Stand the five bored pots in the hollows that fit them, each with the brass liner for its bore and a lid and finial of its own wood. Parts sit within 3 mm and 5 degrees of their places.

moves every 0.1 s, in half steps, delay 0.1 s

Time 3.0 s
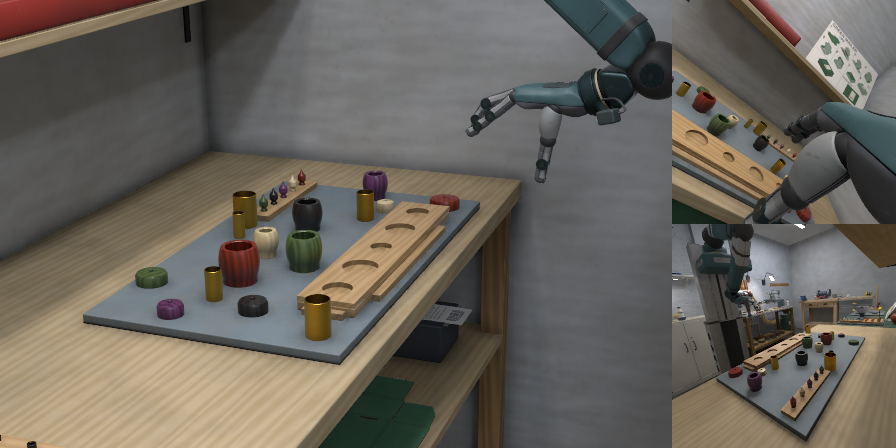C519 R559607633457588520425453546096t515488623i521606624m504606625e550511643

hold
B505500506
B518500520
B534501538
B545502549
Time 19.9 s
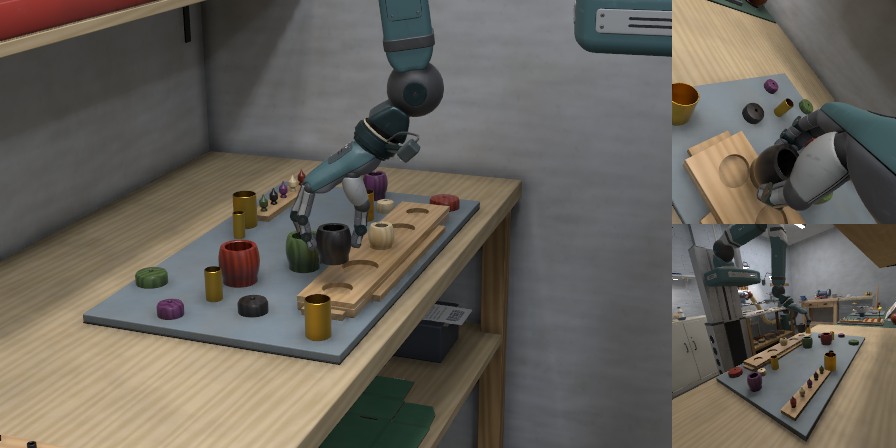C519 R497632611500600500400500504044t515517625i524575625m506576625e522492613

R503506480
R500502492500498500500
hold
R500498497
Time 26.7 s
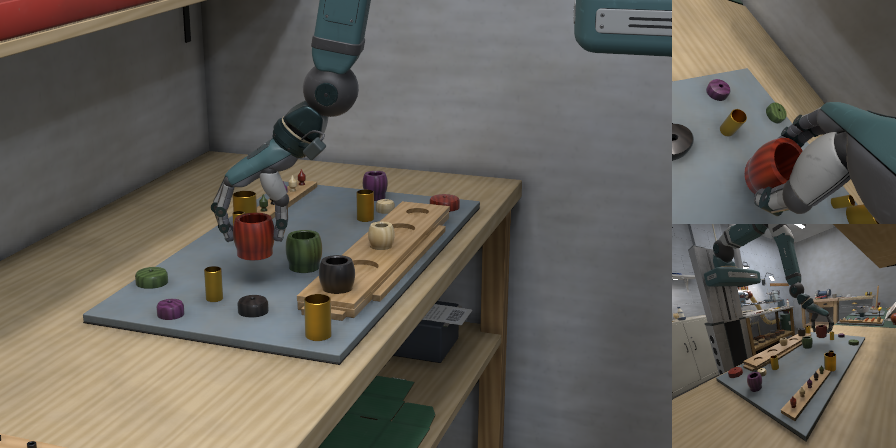C519 R469631629499600500401499517054t515512624i524580626m506580625e522496624

R578472498499504499500
R592490497
R600500497500504497500
R599516499500504500500
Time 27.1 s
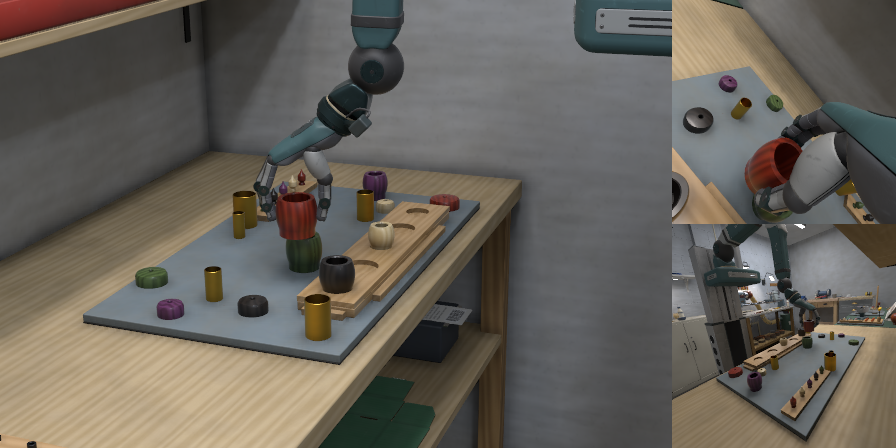C519 R486626628500600500402500519054t515512624i524580626m506580625e525486625

R591530499500504500500
R571534499
R548526499
R528516500499502499500
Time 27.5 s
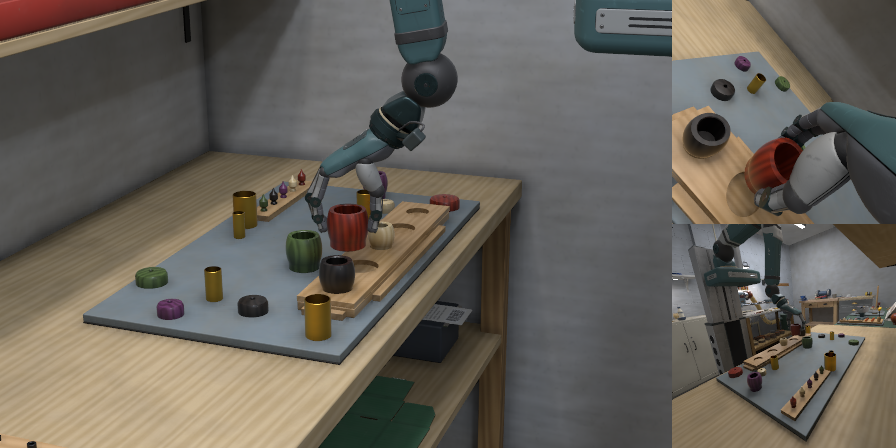C519 R504631628500600500402500521054t515512624i524580626m506580625e524491627

R516510501
hold
hold
hold
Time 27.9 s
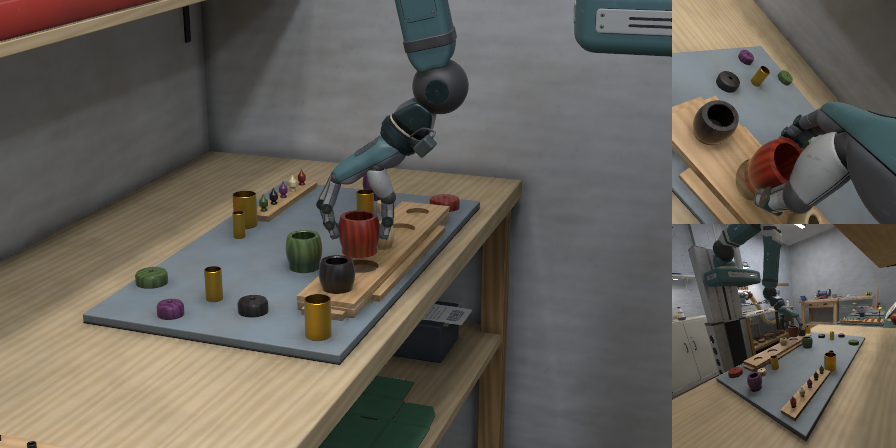C519 R506633628500600500402500522054t515512624i524580626m506580625e524493628

R500512500
R501522499
R501524499
R500518500
R501518501
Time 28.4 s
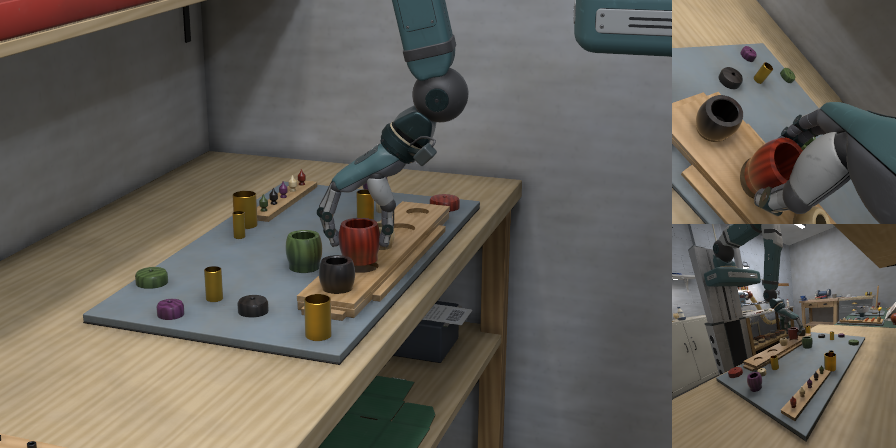C519 R506636628500600500402500522054t515512624i524580626m506580625e523496628

R500516500
R500510500
hold
hold
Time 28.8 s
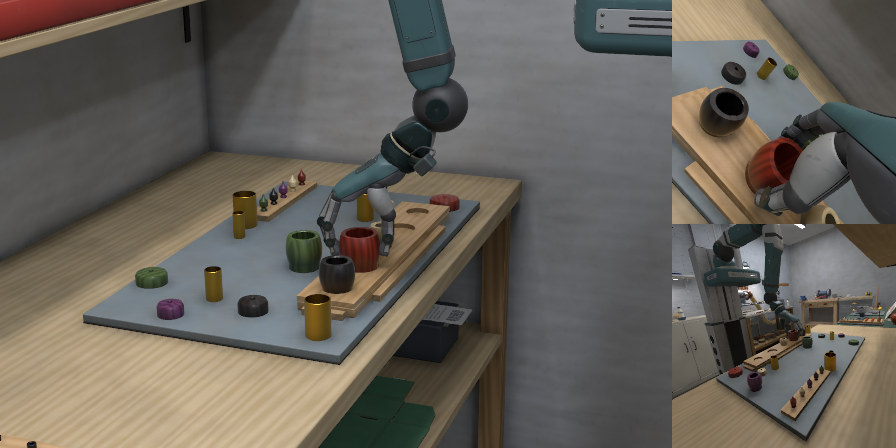C519 R506639628500600500402500522054t515512624i524580626m506580625e522499628

R500502500t501509499i499496499m500496499
R500506500t500503500i500499500m500499500
Rt500499500i500501500m500501500
Rt500497500i500503500m500503500
Rt500495500i500505500m500505500
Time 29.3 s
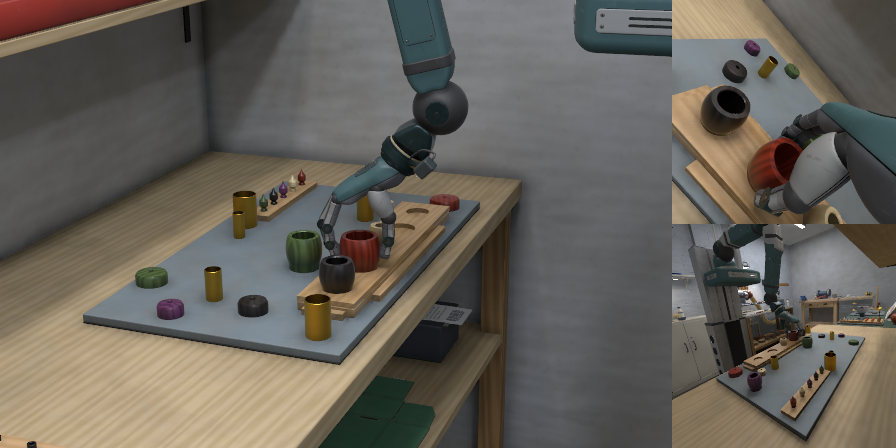C519 R506640628500600500402500522056t515510624i524581626m506581625e522500628

Rt500494500i500507500m500507500
Rt500496500m500505500
Rt500499500
hold
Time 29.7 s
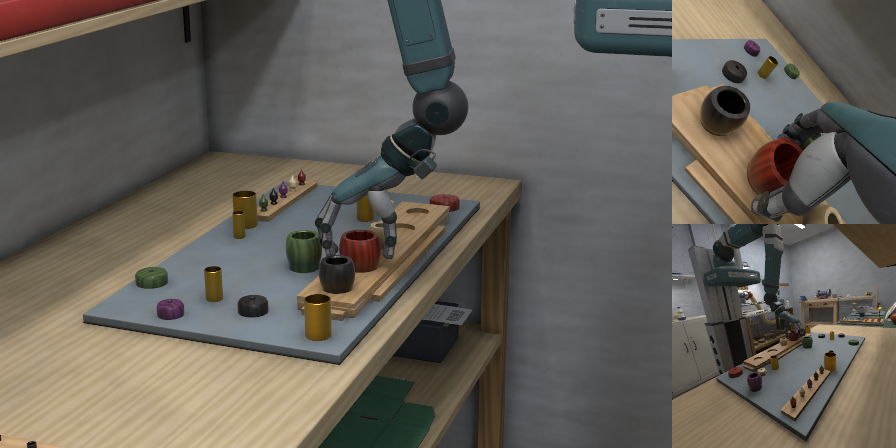C519 R506640628500600500402500522068t515505624i524588626m506588625e522500628

R501488501
R500474500
R500460500
R497454503500500500500t500502500m500499500
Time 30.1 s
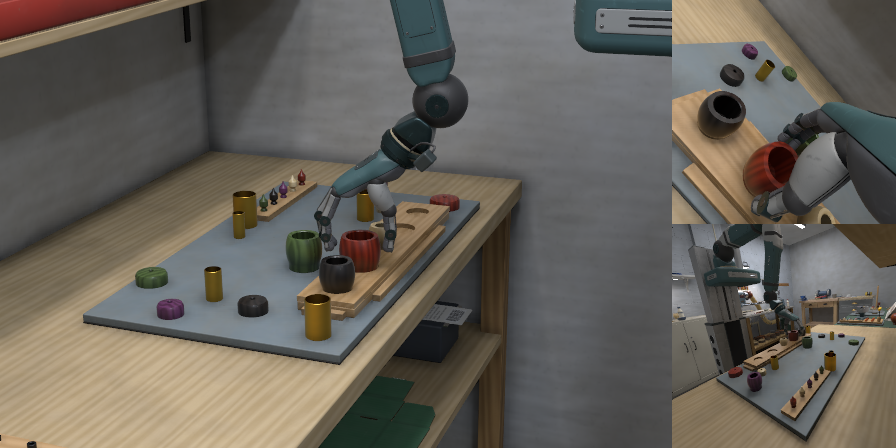C519 R506637628500600500402500522068t515505624i524589626m506588625e522498628

R473456519500502500500t500501500i500499500
R445464536500506500500
R424484552500508500500
R417504556500508500500
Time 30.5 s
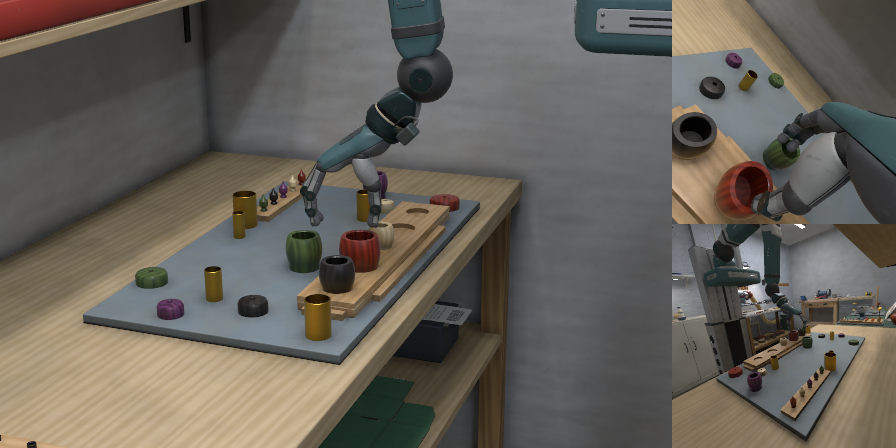C519 R499629633500600500403500525067t515506624i524588625m506588625e525489629

R433522546500506500500
R454528530500504500500
R476522519
R487512510
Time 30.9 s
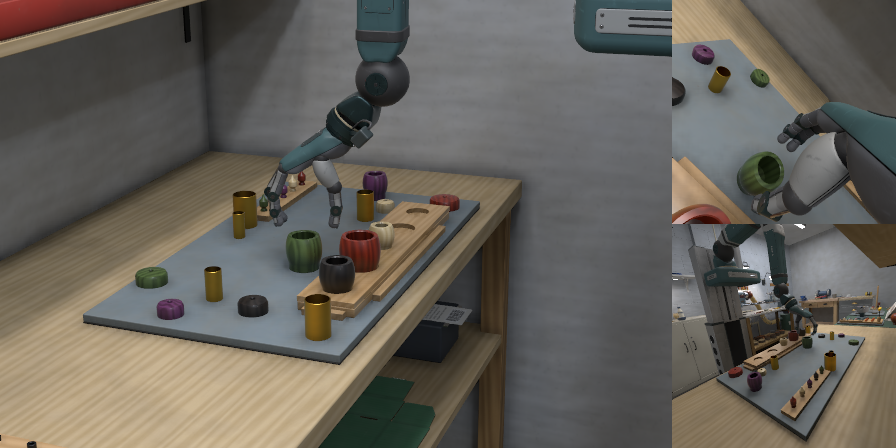C519 R486633641501600500404501528067t515506624i524588625m506588625e525492633

hold
R499502501
hold
hold
R503516500
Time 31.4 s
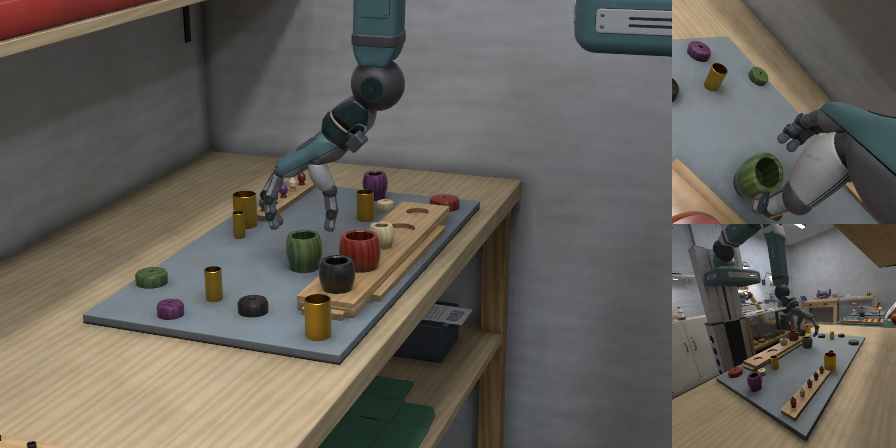C519 R485634642500600500404500529067t515506624i524588625m506588625e525494634

R503534500
R500540500t500505500i500498500m500498500
R500534500t500502500i500497500
R501528499t500504500i500498500m500498500
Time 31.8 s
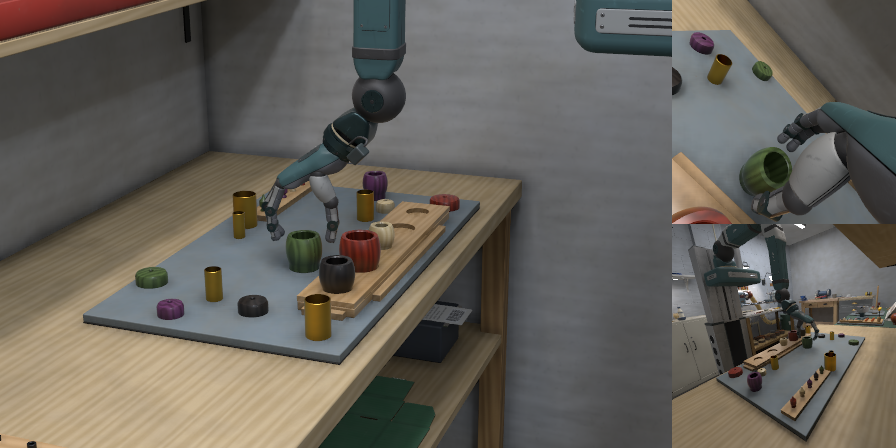C519 R485640642500600500404500529064t515508624i524587625m506587625e523501634

R500520500t500504500i500496500m500495500
R500512500t500504500i500495500m500495500
R499506501t500504500i500495500m500495500
Rt500504500i500495500m500495500
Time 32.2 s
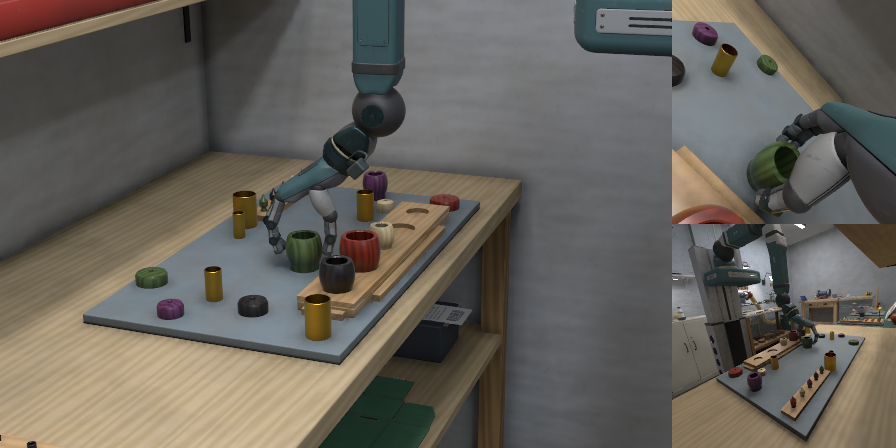C519 R485644642500600500404500528056t515512624i524583625m506582625e523503634

Rt500504500i500495500m500495500
Rt500499500i500495500m500499500
Rt500502500i500499500m500499500
Rt500507499i499499499m500497499
Rt501512499i499497500m500495499
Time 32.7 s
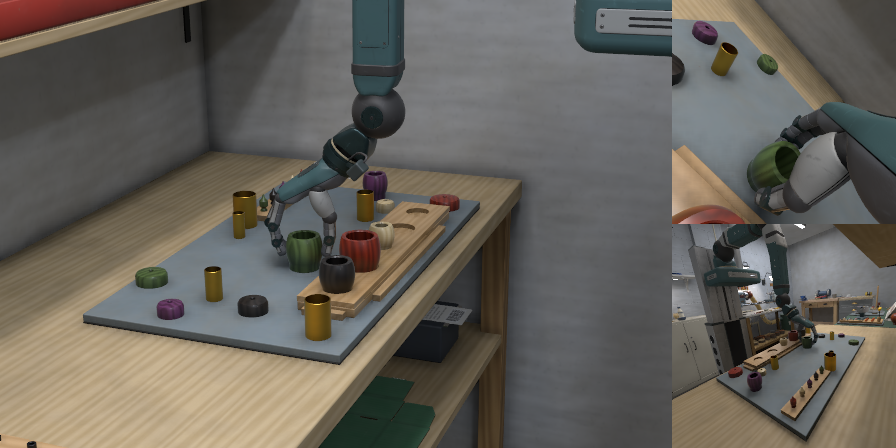C519 R485644642500600500404500529051t515512625i524578626m506579626e523504634

R500498500i499496500
R500492500t500511499i500494500m500494499
R504482501
R519468512500504500500
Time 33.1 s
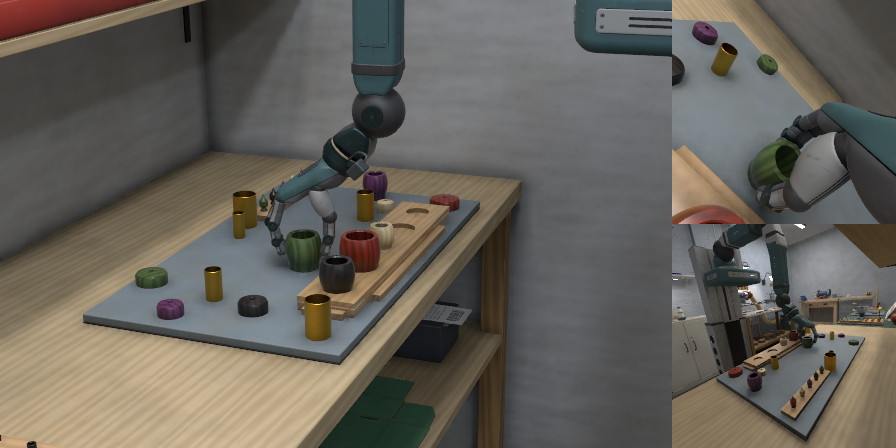C519 R485643642500600500404500528049t515515624i524578626m506578626e523502634

R536454526500510500500
R551440539500514500500
R561434546500516500500
R564440549500516500500
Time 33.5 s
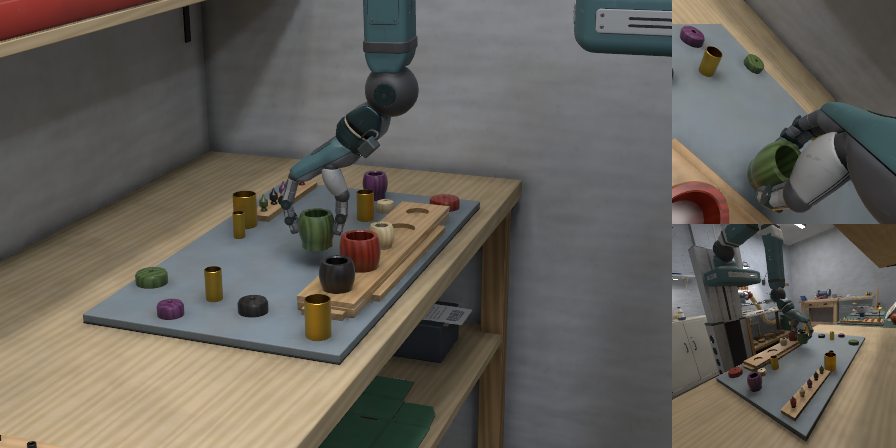C519 R492635646500600500406500534048t515515624i524578626m506578626e526494638

R567452549500518500500
R574474556500520500500
R580494561500524500500
R580518561500524500500
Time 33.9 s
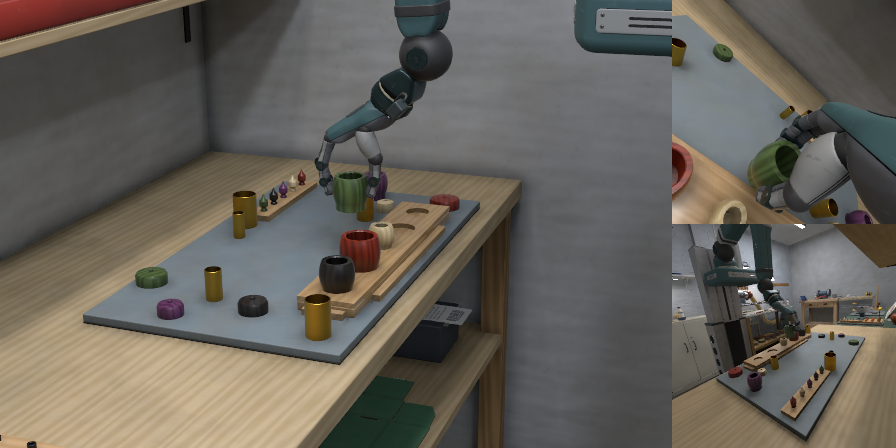C519 R507625657499600500412500548048t515515624i524578626m506578626e534484649

R571534556501522499500
R557538542501516499500
R540530531501512499500
R524518518500508500500
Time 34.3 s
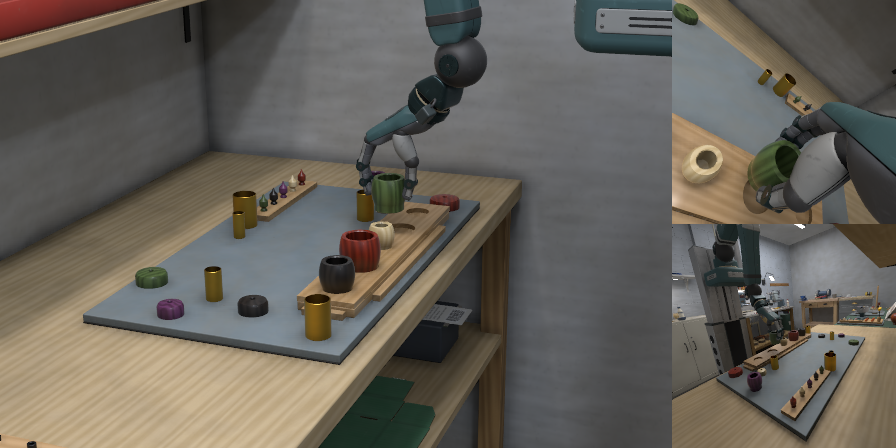C519 R520631667500600500419500559048t515515624i524578626m506578626e538491659

R513508510
R506502506
hold
R500500503500500500500
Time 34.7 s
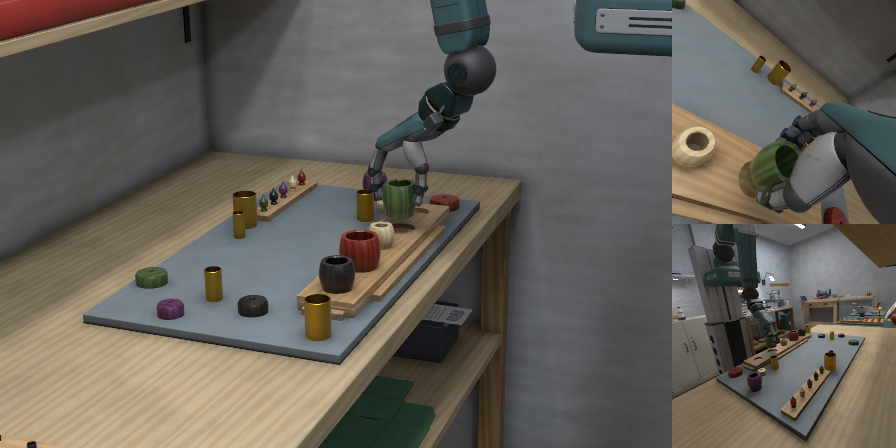C519 R523633669500600500421500561048t515515624i524578626m506578626e539493661

Rt502511499
R500500500
hold
R500502500
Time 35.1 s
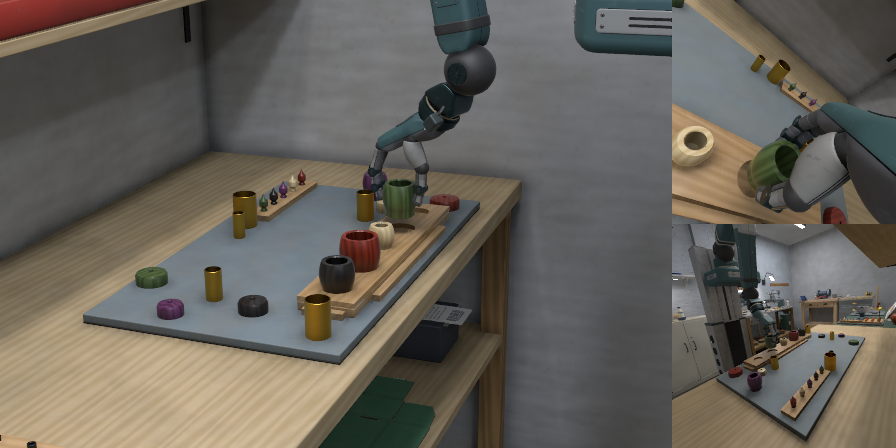C519 R523633669500600500421500562048t516515624i524578626m506578626e539493661

R499512499
R500522497
R500524497
R500518500
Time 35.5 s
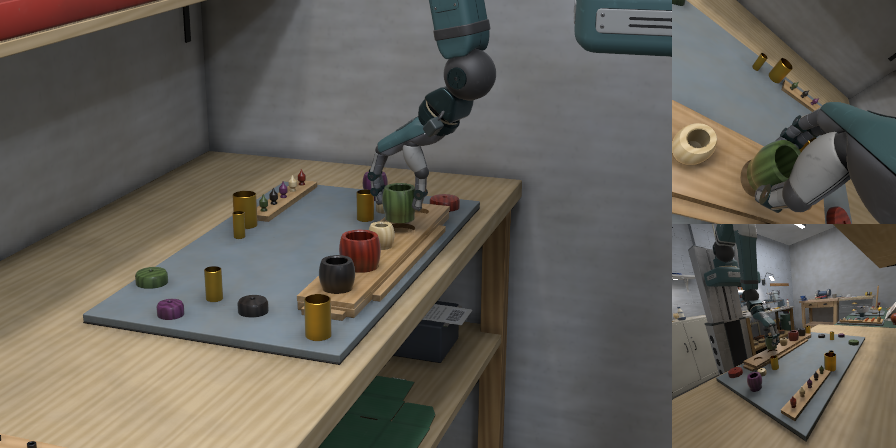C519 R523635669500600500421500561048t516514624i524578626m506578626e538495661

R500516500
R500516500t500511499i499494499
hold
hold
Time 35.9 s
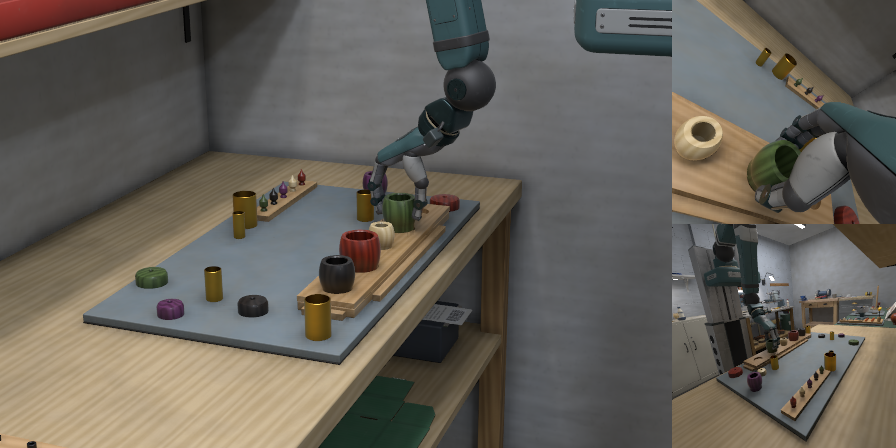C519 R523639668500600500421500561048t515514624i524577626m506578625e538500661

hold
R500488500
R500476500
R500478500
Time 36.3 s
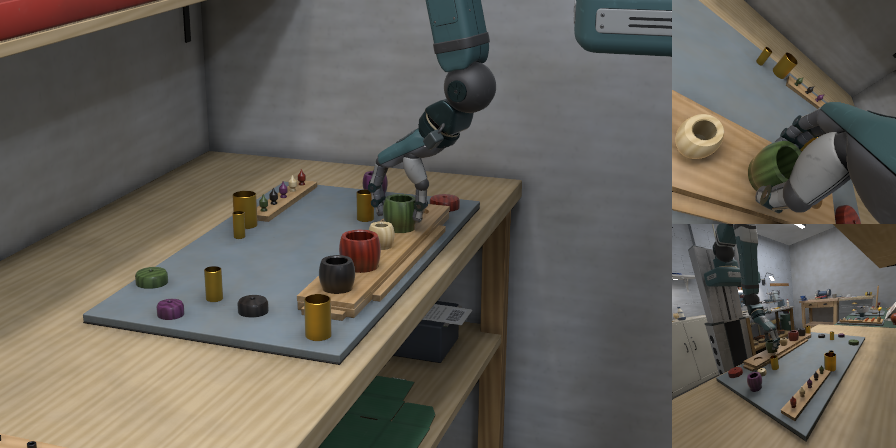C519 R523639668500600500421500561048t515514624i524577625m506578625e538499661

R500486500
hold
hold
hold
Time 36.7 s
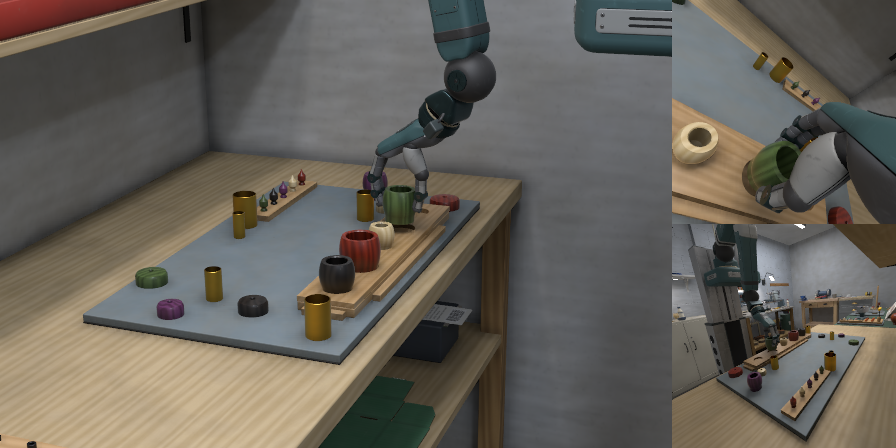C519 R523635669500600500421500561048t515514624i524577625m506578625e538495661

R501508501
R501516501
R501520501
R500518500
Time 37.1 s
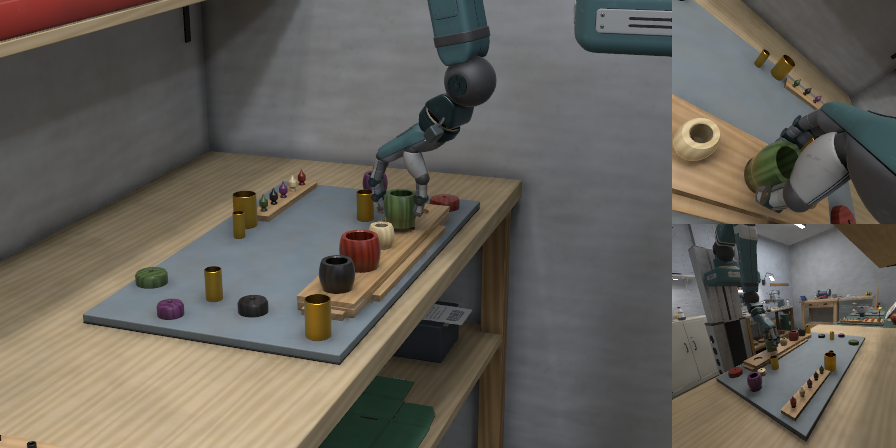C519 R523638669500600500421500562048t515514624i524577625m506578625e538498661

hold
R500504500
hold
hold
